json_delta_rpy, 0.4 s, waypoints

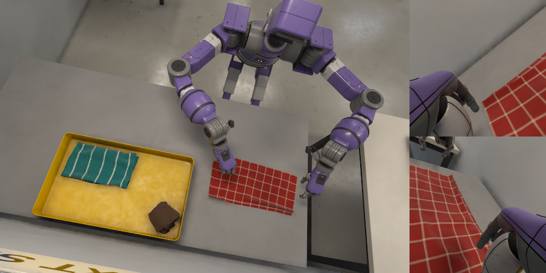R 649 -88 888, 6 4 -100, 73 68 7, 31, tips 15 15 125, 15 79 125, 6 44 74, -10 40 66. L 668 260 884, 7 0 -100, -100 7 -7, 31, tips 15 -15 124, 15 -79 125, 6 -43 74, -10 -40 66. Base. Camera 939 -240 1882, -38 4 -93, -20 97 12

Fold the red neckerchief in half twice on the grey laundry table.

{"right": {"position": {"x": -64.9, "y": 14.1, "z": -11.2}, "rotation": {"roll": -2.2, "pitch": 3.3, "yaw": 24.4}, "grip": 0.33, "thumb": {"thumb_x": -0.5, "thumb_y": -0.7, "thumb_z": -0.1}, "index": {"index_x": 0.6, "index_y": 0.4, "index_z": -0.5}, "middle": {"middle_x": 0.0, "middle_y": 0.0, "middle_z": 0.1}, "ring": {"ring_x": 0.0, "ring_y": -0.6, "ring_z": -0.2}}, "left": {"position": {"x": -37.2, "y": 5.6, "z": -6.5}, "rotation": {"roll": -0.1, "pitch": 3.5, "yaw": -2.3}, "thumb": {"thumb_x": -0.6, "thumb_y": 0.3, "thumb_z": -0.3}, "index": {"index_x": -0.4, "index_y": -0.2, "index_z": -0.4}, "middle": {"middle_x": 0.0, "middle_y": 0.0, "middle_z": 0.1}, "ring": {"ring_x": 0.0, "ring_y": 0.0, "ring_z": 0.1}}, "base": {"forward": 0.0, "left": -0.2, "turn_left": 0.0}}
